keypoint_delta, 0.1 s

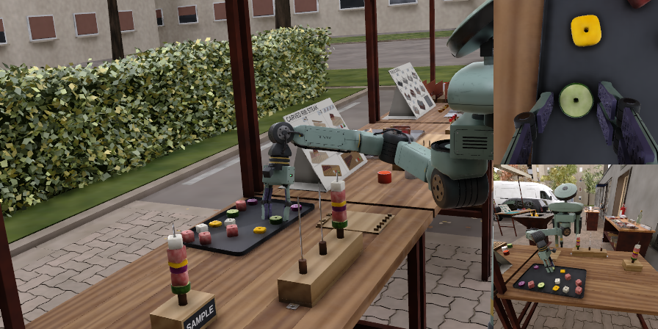R 38 588 1690, -14 96 -25, -87 0 49, 52. Base. Camera 1437, -2 24 97, 100 9 0

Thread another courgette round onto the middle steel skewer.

R500500500465500520535500480 B500500500
